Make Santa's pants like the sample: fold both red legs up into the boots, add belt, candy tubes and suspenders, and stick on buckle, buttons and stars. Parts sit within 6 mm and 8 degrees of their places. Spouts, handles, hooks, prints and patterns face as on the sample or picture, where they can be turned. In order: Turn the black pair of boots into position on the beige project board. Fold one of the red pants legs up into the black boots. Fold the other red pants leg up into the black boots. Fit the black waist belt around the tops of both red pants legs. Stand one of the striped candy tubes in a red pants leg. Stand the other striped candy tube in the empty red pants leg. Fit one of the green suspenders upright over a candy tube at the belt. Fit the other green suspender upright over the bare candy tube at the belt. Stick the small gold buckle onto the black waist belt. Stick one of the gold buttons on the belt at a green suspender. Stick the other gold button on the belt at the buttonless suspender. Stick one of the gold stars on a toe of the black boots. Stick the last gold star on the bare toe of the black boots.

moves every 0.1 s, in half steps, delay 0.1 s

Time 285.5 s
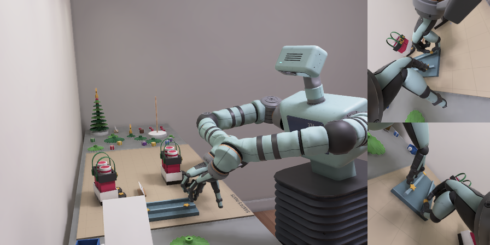C512 R502621546478597495405477478003t515528590i515550592m505537556e523577628 L514618521500600500579500439081t513511603i518412605m503411605e601561490

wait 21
R501458503 Lt500502500i500497499m500498499
R501426503e496458498 Lt500507496i500491495m500492495
R504444502 Lt498509495i500490494m500491494
Lt499508496i500491495
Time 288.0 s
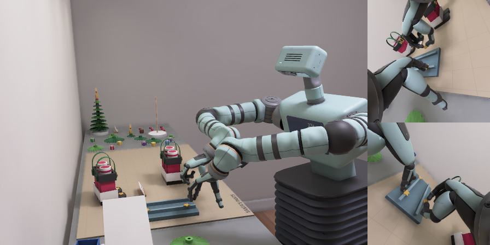C512 R502611546478597495405477478003t515528590i515550592m505537556e523571628 L514618521500600500579500439081t512518599i518406602m503403601e601561490

Li500493496
Li500494496
R501496503
Lt501500499
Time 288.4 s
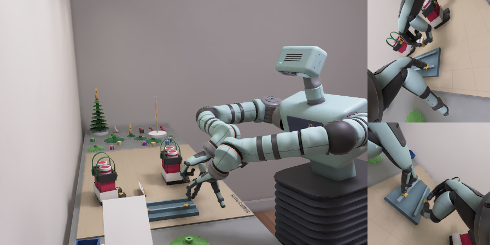C512 R502612546478597495405477478003t515528590i515550592m505537556e523571628 L514618521500600500579500439081t512521599i517403601m503401599e601561490

hold
B497495500
B492484500
B485471500
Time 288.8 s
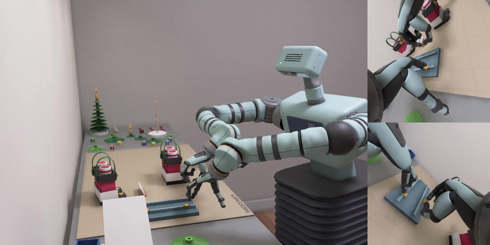C512 R502612549478597495405477478003t515528590i515550592m505537556e523571631 L514619525500600501579501439081t513520598i517402600m503401599e601561493

B479460500
B475453500
B475451499
B477455499
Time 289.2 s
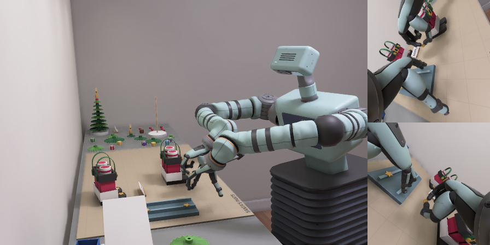C512 R502611572478597494405477478003t515528590i515550592m505537556e522571653 L514618548500600500579500439081t513520598i517402600m503401599e601560515

B480462500
B486474500
B494487500
L503500493
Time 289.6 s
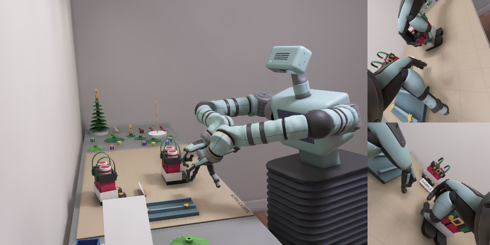C512 R502611586478597494405477478003t515528590i515550592m505537556e523571666 L514618561500600499579500439081t513520598i517402600m503401599e601561528

hold
hold
hold
hold
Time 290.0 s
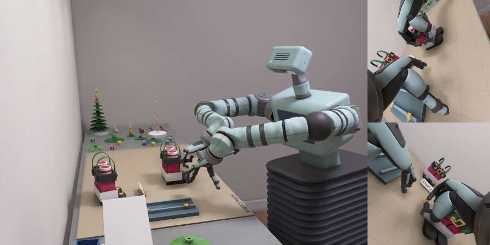C512 R502612584478597495405477478003t515528590i515550592m505537556e522571666 L514619560500600500579500439081t513520598i517402600m503401599e601561528

hold
hold
hold
hold
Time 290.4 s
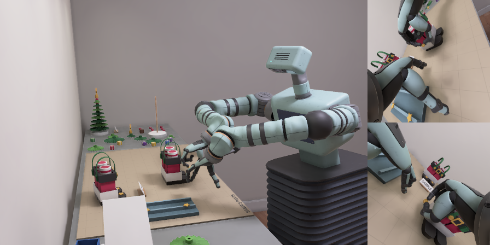C512 R502612584478597495405477478003t515528590i515550592m505537556e522571666 L514619560500600500579500439081t513520598i517402600m503401599e601561528

R509496515511490505500 L514452513501496503500
R516494529523480508500 L526406524502492505500
R521494533527476509500 L533390529502490505500
R519496532527476509500 L531392529504490506500e531436498
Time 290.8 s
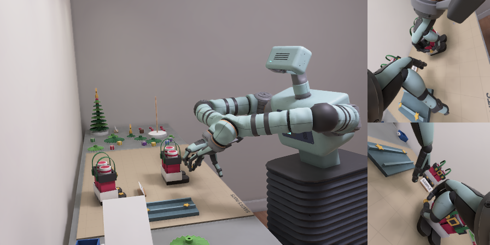C512 R504611589473596505410477464003t515528590i515550592m505537556e522570669 L518603564497600501582503443081t513520598i517402600m503401599e607551526

R517496531527476507500 L530396526504490506500
R517496531527476507500 L528400527505490504500
R519496532527476509500 L526420535506484507500
R519496532527478509500 L521446542509480510500
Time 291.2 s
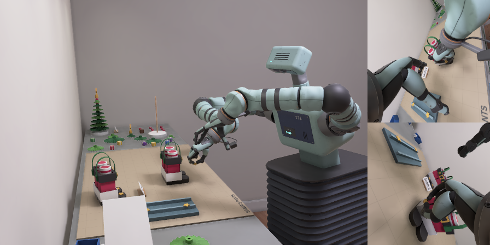C512 R508611597463591520421481441003t515528590i515550592m505537556e520567673 L524581571490599505588511454081t513520598i517402600m503401599e614539527

R519498532527478507500 L510472542513476510500
R517498531527476507500 L498490534518474508500
R517498531527476509500 L488498523524476504500
R517496531527478509500 L481498514530478500500
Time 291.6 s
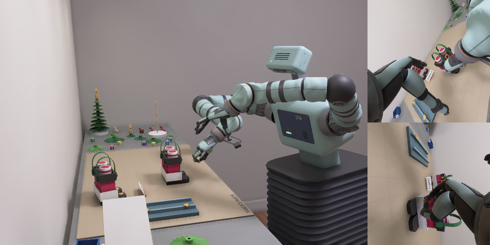C512 R511611604453583530434490425003t515528590i515550592m505537556e520565677 L522579578484597518594521473081t513520598i517402600m503401599e616534528

R516496529527478507500 L479498508531478498500
R515496526527476507500 L481500509531478498500
R513498525527476509500 L481500509531478498500e487504505
R511498524527478509500 L481500509533478499500e486502507
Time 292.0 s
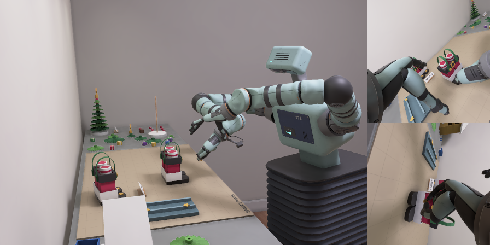C512 R513610609443574536448501415003t515528590i515550592m505537556e519563680 L518580580481592535597523492081t513520598i517402600m503401599e614535528

R510498522527478509500 L478502510530478500500
R509498519527476509500 L476508511530478500500
R509496519527476507500 L474516510530478500500
R508498521527478507500 L472524510531478498500
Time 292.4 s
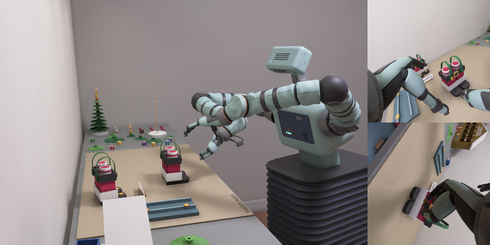C512 R515610613432562539463517409003t515528590i515550592m505537556e519562682 L512582582475581552597522513081t513520598i517402600m503401599e611535531

R505498519527478509500 L467528510531478498500
R504498517527476509500 L464534513531478498500
R503498514527476509500 L464538513531478498500
R501498513527478509500 L463540510532476501500
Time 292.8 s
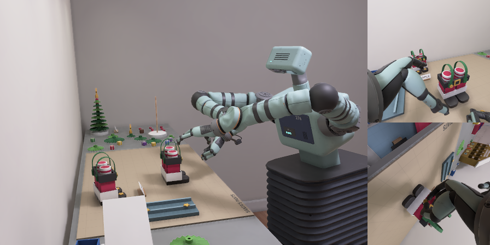C512 R515610617421549537478533408003t515528590i515550592m505537556e519562684 L504589585467568565593514533081t513520598i517402600m503401599e604546530

R499496513527478509500 L463540510532476501500
R498496510527476509500 L463540510532478501500
R496498509527476507500 L464540513533478499500
R495498511527478507500 L467538510530478500500
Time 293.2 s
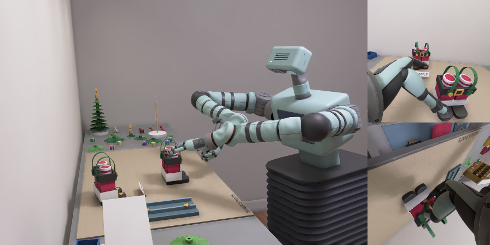C512 R514610619412537530492551414003t515528590i515550592m505537556e519561686 L495598588456551574587502550081t513520598i517402600m503401599e598568530

R493498510525478508500 L480522507517486501500
R492498509527476509500e502494512 L497506503506494501500
R492498508527476509500 L504498502
R491496505527476509500
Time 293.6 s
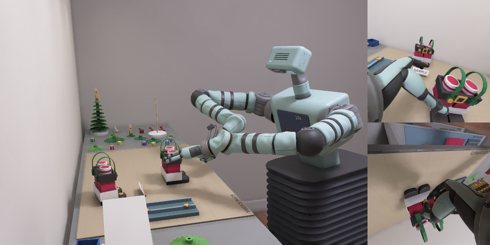C512 R511609620405525520502567426003t515528590i515550592m505537556e519559689 L492601588451545574583498556081t513520598i517402600m503401599e597575532

R485498504527476509500
R481498503527476509500
R481498503527478509500
R481496503527478509500
